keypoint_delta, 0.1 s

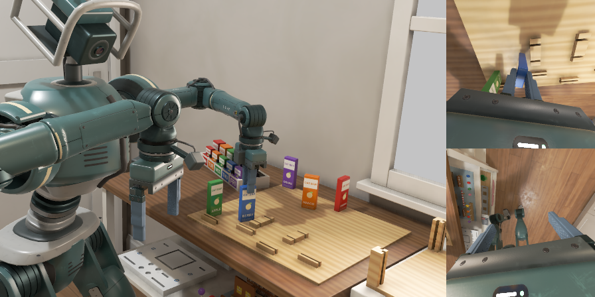R -101 404 866, 0 100 0, -39 0 -92, 110. L 96 536 1395, 0 100 0, 41 0 -91, 19. Base. Camera 647, 1 29 96, 100 -4 0

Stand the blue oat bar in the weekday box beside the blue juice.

L500493501498500504502500496 B500500500
